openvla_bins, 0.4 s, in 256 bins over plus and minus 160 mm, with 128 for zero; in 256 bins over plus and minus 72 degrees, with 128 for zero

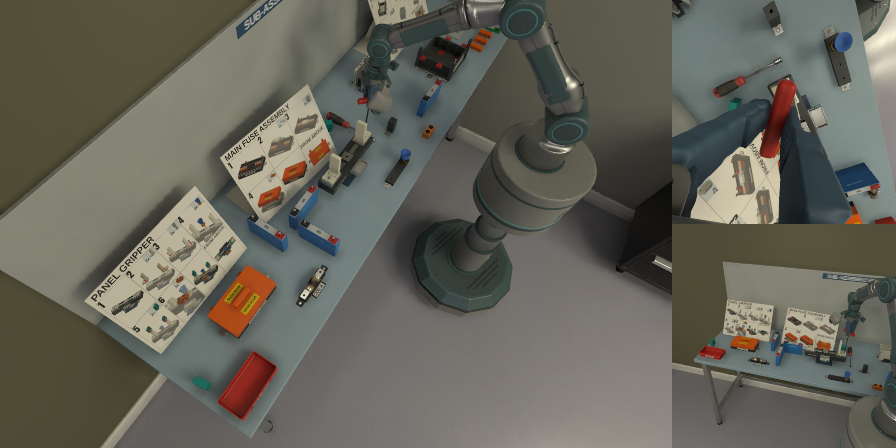R 120 -417 1446, -5 45 89, 26 87 -43, 17. Base. Camera 1334, 6 -47 -88

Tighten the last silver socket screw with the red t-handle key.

132 124 131 133 87 49 0 128 128 128
